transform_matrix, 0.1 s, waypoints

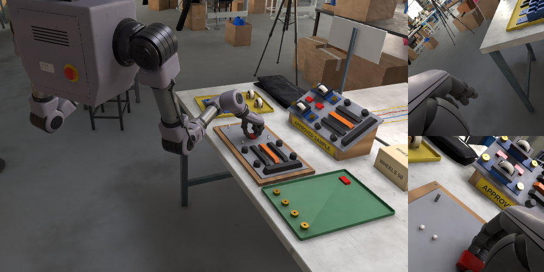R 550 -350 35, 5 -4 -100, 78 -63 6, 20, tips 15 31 123, 22 66 126, 5 65 126, -12 43 55, -28 40 51. L 440 300 132, 0 0 -100, -100 0 0, 96, tips 15 12 123, 26 -105 124, 5 -106 125, -16 -106 122, -40 -102 103. Base. Camera -691 -736 773, 77 38 -50, 45 -89 2
right matrix: 0.630 0.775 0.049 0.550 0.777 -0.629 -0.036 -0.350 0.003 0.061 -0.998 0.035; gripper: 0.020; thumb: 0.015 0.031 0.123; index: 0.022 0.066 0.126; middle: 0.005 0.065 0.126; ring: -0.012 0.043 0.055; little: -0.028 0.040 0.051
left matrix: -0.003 -1.000 0.001 0.440 -1.000 0.003 0.000 0.300 0.000 -0.001 -1.000 0.132; gripper: 0.096; thumb: 0.015 0.012 0.123; index: 0.026 -0.105 0.124; middle: 0.005 -0.106 0.125; ring: -0.016 -0.106 0.122; little: -0.040 -0.102 0.103
base: 0.000 0.000 0.000

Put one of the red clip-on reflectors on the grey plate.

right matrix: 0.631 0.775 0.047 0.550 0.776 -0.630 -0.036 -0.351 0.002 0.059 -0.998 0.041; gripper: 0.022; thumb: 0.015 0.029 0.123; index: 0.022 0.069 0.126; middle: 0.005 0.067 0.126; ring: -0.012 0.042 0.056; little: -0.027 0.039 0.051
left matrix: -0.007 -1.000 0.001 0.440 -1.000 0.007 -0.004 0.300 0.004 -0.001 -1.000 0.132
base: 0.000 0.000 0.001
